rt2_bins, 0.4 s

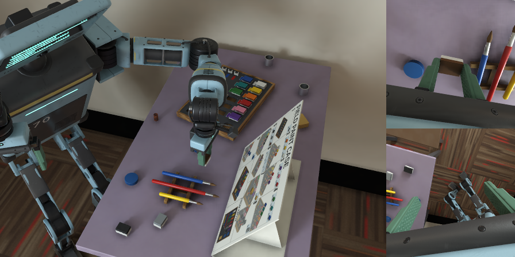R 404 -201 325, 0 0 -100, -52 -85 0, 110. L 517 298 63, 0 1 -100, 37 -93 -1, 37. Base. Camera 1124 -297 1060, -52 47 -71, 68 74 -1

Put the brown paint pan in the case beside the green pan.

0 128 128 128 128 128 128 0 104 169 154 127 128 187 193 128 128 128
